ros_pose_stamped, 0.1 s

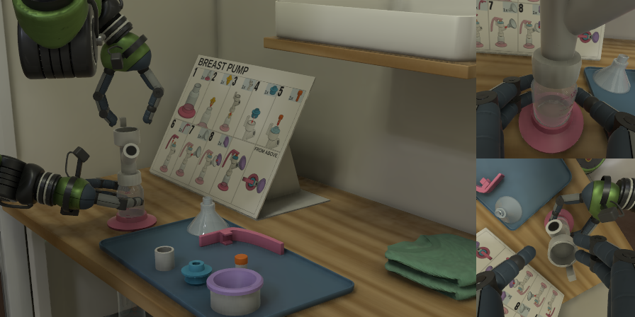R 537 111 1018, 0 0 -100, -63 77 0, 47, tips 0 -34 145, 12 30 146, -12 31 146. L 544 133 854, 92 -29 -27, -31 -95 -2, 43, tips 0 28 143, 12 -32 147, -12 -32 147. Base. Camera -460 -938 1334, 75 60 -27, 62 -79 -2
right_pose: {position: {x: 0.5366, y: 0.1114, z: 1.0179}, orientation: {x: 0.336, y: -0.942, z: -0.001, w: 0.002}}
right_gripper: {position: 0.0471}
right_thumb: {thumb_x: 0.0000, thumb_y: -0.0336, thumb_z: 0.1447}
right_index: {index_x: 0.0115, index_y: 0.0298, index_z: 0.1463}
right_middle: {middle_x: -0.0115, middle_y: 0.0315, middle_z: 0.1464}
left_pose: {position: {x: 0.5442, y: 0.1326, z: 0.8535}, orientation: {x: 0.788, y: -0.129, z: 0.596, w: 0.087}}
left_gripper: {position: 0.0432}
left_thumb: {thumb_x: 0.0000, thumb_y: 0.0284, thumb_z: 0.1431}
left_index: {index_x: 0.0115, index_y: -0.0318, index_z: 0.1471}
left_middle: {middle_x: -0.0115, middle_y: -0.0319, middle_z: 0.1469}
base: {forward: 0.0000, left: 0.0000, turn_left: 0.000}

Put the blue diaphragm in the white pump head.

right_pose: {position: {x: 0.5047, y: 0.0446, z: 1.0029}, orientation: {x: 0.283, y: -0.959, z: -0.004, w: 0.008}}
right_gripper: {position: 0.0491}
right_thumb: {thumb_x: 0.0000, thumb_y: -0.0337, thumb_z: 0.1447}
right_index: {index_x: 0.0115, index_y: 0.0327, index_z: 0.1463}
right_middle: {middle_x: -0.0115, middle_y: 0.0329, middle_z: 0.1464}
left_pose: {position: {x: 0.5436, y: 0.1320, z: 0.8523}, orientation: {x: 0.788, y: -0.131, z: 0.595, w: 0.090}}
left_gripper: {position: 0.0287}
left_thumb: {thumb_x: 0.0000, thumb_y: -0.0052, thumb_z: 0.1292}
left_index: {index_x: 0.0115, index_y: 0.0003, index_z: 0.1356}
left_middle: {middle_x: -0.0115, middle_y: 0.0003, middle_z: 0.1356}
